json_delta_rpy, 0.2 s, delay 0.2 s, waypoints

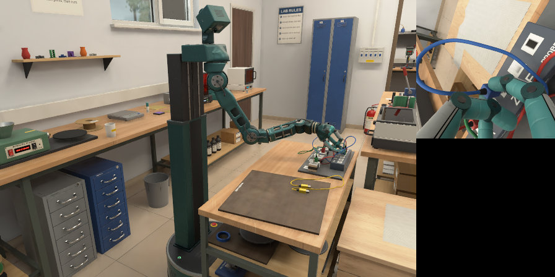R 671 226 88, 78 -2 -62, -62 8 -78, 20, tips 0 28 112, 11 7 151, -13 7 151. Base. Camera 861 -1283 593, -52 80 -30, 84 54 -2

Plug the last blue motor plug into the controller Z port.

{"arm": {"position": {"x": 1.6, "y": -0.8, "z": -11.5}, "rotation": {"roll": -0.1, "pitch": 0.0, "yaw": 0.0}, "grip": 0.05, "thumb": {"thumb_x": 0.0, "thumb_y": 0.2, "thumb_z": -0.8}, "index": {"index_x": -14.0, "index_y": -7.4, "index_z": -8.2}, "middle": {"middle_x": 15.5, "middle_y": -8.7, "middle_z": -9.0}}}
